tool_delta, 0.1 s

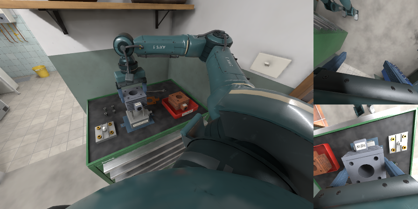R -103 291 379, 0 100 -1, -90 0 -44, 92. L -520 188 -158, 0 100 0, -70 0 -72, 110. Base. Head -46 42. Camera 462, 0 67 74, 100 0 0

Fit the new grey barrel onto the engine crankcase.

R501500519500500500490 L501501500500500500500 B500500500 E500500
